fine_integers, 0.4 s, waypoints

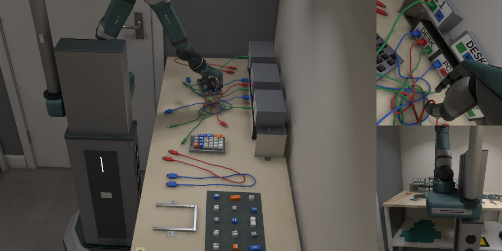R 146 -438 95, -7 -6 -100, 28 -96 3, 15, tips 15 26 124, 15 68 125, 6 43 74. Base. Camera -1554 -421 1184, 80 4 -60, 5 -100 0
14574,-43770,9503,30643,4293,-1256,1496,1493,2573,12431,1533,6793,12523,640,4344,7395,0,0,0

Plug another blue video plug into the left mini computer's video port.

18988,-39624,17533,29958,8976,-3104,1455,1495,2482,12431,1529,6833,12523,635,4356,7418,15,0,4
